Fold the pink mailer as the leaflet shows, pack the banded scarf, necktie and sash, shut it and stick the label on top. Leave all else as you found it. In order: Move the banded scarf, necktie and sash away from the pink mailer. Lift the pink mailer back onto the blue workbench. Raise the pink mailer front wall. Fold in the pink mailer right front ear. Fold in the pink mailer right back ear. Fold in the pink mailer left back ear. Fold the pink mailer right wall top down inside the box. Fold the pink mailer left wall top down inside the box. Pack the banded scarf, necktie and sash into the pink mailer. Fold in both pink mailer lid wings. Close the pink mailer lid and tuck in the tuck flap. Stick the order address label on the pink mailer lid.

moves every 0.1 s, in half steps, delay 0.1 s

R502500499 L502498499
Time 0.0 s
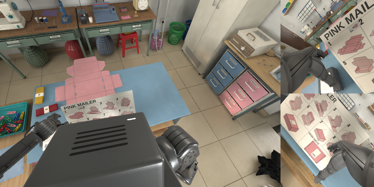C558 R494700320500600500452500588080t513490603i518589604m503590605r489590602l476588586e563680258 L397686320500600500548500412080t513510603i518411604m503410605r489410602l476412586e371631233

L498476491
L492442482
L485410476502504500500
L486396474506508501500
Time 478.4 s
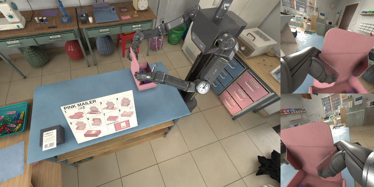C558 R499690459524557422404501471041t511503604i518560605m503554606r490554602l477557592e569679546 L510690422477557579596499529033t512493604i518447605m503447605r490448603l476448592e617678382

Rt502525498i500490498m501496498 L500498500t502480496i499513496m500508498r500505498
Rt502524496i499490497m501494497r500497499 Lt501486496i499516495m501509499r500502499l500501500
R502498500t501519495i499489497m501489496r500495498l500499500 Lt500494498i499514496
Rt500513496i499489497m500486495r500498500l500494500 Lt499501501i500508499m500504501r500498501
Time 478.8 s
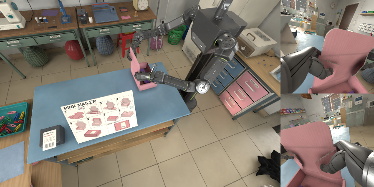C558 R499690458524557422404501471017t513522604i518552604m504552604r490552602l477554592e569679546 L510690422477557579596499529005t514473602i517456603m503454603r490453601l477449592e616678382

Ri500491498m500488496l500493500 Lt499496499i499508498r500499501
Rt499502500i500497500m500493499l500493500 Lt499496499i500504499
Rt499504500i500497501m501493499l501494500 Lt499494499i500505499m500503500
Rt499507499i500496500m501492498r500499500l501495500 Lm500503500
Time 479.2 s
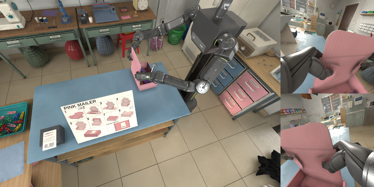C558 R499690458524557422404501471005t513526602i517544602m503544603r490550602l476547592e569679546 L510690422477557579596499529005t513477603i517459604m503458604r490451602l477450592e616678382

Ri500495499m500492497l501496500 Lt499492499i499507498m500504500
Rt500510498i500494499m500491497l500496500 Lt500489497i499507497m500503498r500501500
Rt500508498i500496499m500493498l501498500 Lt500491498i499505498m500502499
Rt500503499i500499500m501498499l501500500 Lt500497499i500501499m500500499r500500499
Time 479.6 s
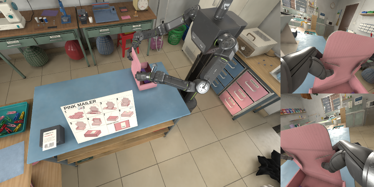C558 R499690458524557422404501471004t512525604i517542604m503542605r490549602l476542592e569679546 L510690422477557579596499529004t512477604i517461605m503460605r490452602l477450592e616678382

Rt500500499i500502500m500502500r500501500l500502500 Lt500501500i500499500m500499500r500499500l500499500
Rt500500499i500503499m500503499r500502500l500503500 Lt500502500i501498500m500498500r500498500l500498500
Rt500499500i500503500m500503500r500503500l499504500 Lt500502500i500498500m500498500r500497501l500497500
Rt500499500i500503500m500503500r500503500l500504500 Lt500502500i500497500m500497500r500496500l500497500
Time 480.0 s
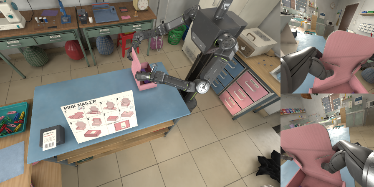C558 R499690458524557422404501471008t512523603i517543604m504543605r490550602l477543592e569679546 L510690422477557579596499529008t513479604i518459605m503458605r490451601l477449592e616678382

Rt500495500i500508501m501508500r500506500l500505500 Lt500504500i500492500m500492500r500494500l500494500
Rt501489500i500515501m501515499r500510500l500517500 Lt500510500i501482500m500480500r500491500l500491500
Rt501485500i500517501m500517500r500511501l499519500 Lt501515500i500477499m500480501r500490501l500487500
Rt501486500m499513500r500509500l500515499 Lt501514499i499482499r500490500
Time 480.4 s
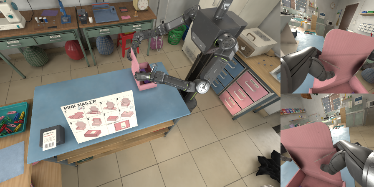C558 R499690458524557422404501471023t512517604i517552604m505552605r490557602l476551592e569679546 L510690422477557579596499529024t512485604i518449605m503448605r490445602l477442592e616678382

Rt501491500i500507501m499507501r500505500l501508499 Lt501510499i499493500r500493500
Li500500501
Lt501501500i500502501
Rt501501501 Lt501499501
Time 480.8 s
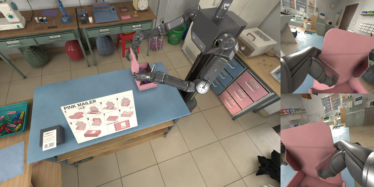C558 R499690458524557422404501471050t512503604i517565606m504565605r490566602l477567592e569679546 L510690422477557579596499529053t512500603i518434605m503435606r490434602l477433592e616678382

Rt501503501 Lt501497501
Rt501504501 Lt501496501
Rt501505501 Lt501495501
Rt501505500 Lt501495500
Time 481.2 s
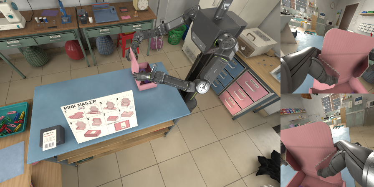C558 R499690458524557422404501471048t513505605i517566606m504565605r490566602l477567592e569679546 L510690422477557579596499529051t513498604i518434605m503434606r490434602l477433592e616678382

Rt500505500 Lt501495500
Rt500504500 Lt500496500
Rt500503500 Lt500497500
hold
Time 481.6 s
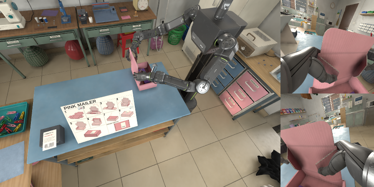C558 R499690458524557422404501471044t513509605i517566606m504565605r490566602l477567592e569679546 L510690422477557579596499529047t513494604i518434605m503434606r490434602l477433592e616678382

Lt500498500
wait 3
Rt499501500 Lt499499500
hold
Rt499500499 Lt499500500
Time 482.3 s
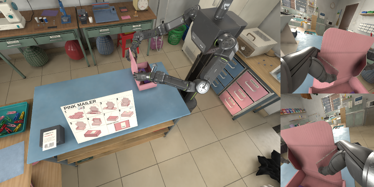C558 R499690458524557422404501471043t513510605i517566606m504565605r490566602l477567592e569679546 L510690422477557579596499529045t513492604i518434605m503434606r490434602l477433592e616678382

hold
hold
hold
hold
hold
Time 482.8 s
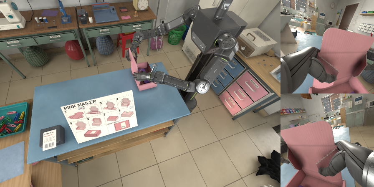C558 R499690458524557422404501471044t512509604i517566606m504565605r490566602l477567592e569679546 L510690422477557579596499529046t512493604i518434605m503434606r490434602l477433592e616678382

hold
Rt500500501 Lt500501500
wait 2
Rt500501500
Rt500502500
hold
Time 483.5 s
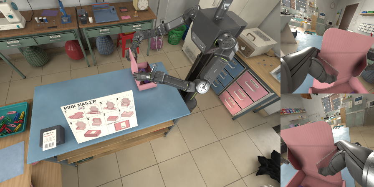C558 R499690458524557422404501471044t512508605i517566606m504565605r490566602l477567592e569679546 L510690422477557579596499529047t512494604i518434605m503434606r490434602l477433592e616678382

hold
Rt501502500 Lt501499501
hold
hold
Lt501499500
hold
Rt500501500 Lt501499499
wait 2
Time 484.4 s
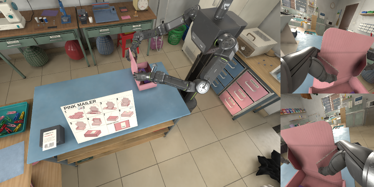C558 R499690458524557422404501471043t513510605i517566606m504565605r490566602l477567592e569679546 L510690422477557579596499529046t513494605i518434605m503434606r490434602l477433592e616678382

R501496502 L502496499
R498486518 L508486484
R491474535e493482521 L513472466
R488464547t501500500 L518462451t500499500
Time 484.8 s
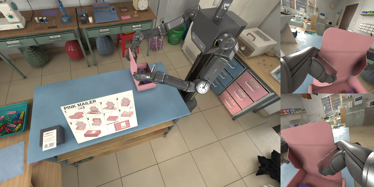C558 R499690459524557422404501471043t512510605i517566606m504565605r490566602l477567592e569679546 L510690421477557579596499529046t513493604i518434605m503434606r490434602l477433592e616677382

R487460550t501506500i500497500m500498500r500496500l500496500 L519458447
R487460552t501509499i500495499m500498499l500497500 L519458447t500500501
R486456548t500510499r500501500l500501500 L519460447500502502500
R489430534t500509499 L525472449496512509500t500499500
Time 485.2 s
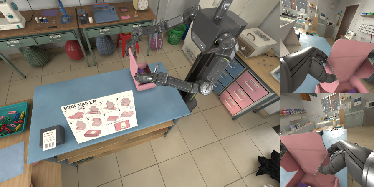C558 R496684467524557422404501471037t513514604i517563606m504564605r490563602l477565592e568675551 L513683412477557579596499529046t513493604i518434605m503434606r490434602l477433592e619674377

R496398517t499496500i500504500m499502500 L533488452489524518500t500498500
R505380497505500505500 L540500456484532525500t500497500
R513384481512502509500t500493501m500502501 L542506463483536527500t500496500
R522416462520502517500 L542508471483536527500t499495500
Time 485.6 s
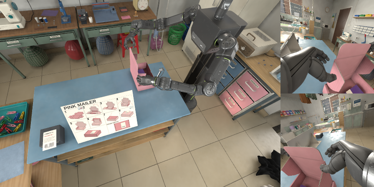C558 R495669471524558422404500471035t512516604i517564605m503565605r490566602l477567592e565669554 L517680404481560578598509518044t513491605i518434605m503434606r490434602l477433592e622673374

R527450449529504524500 L540510481483536527500
R530474439532504527500 L541512494483536527500t500498500
R531482435536504530500 L542514504484536525500
R533484434536504530500 L547518512484536525500
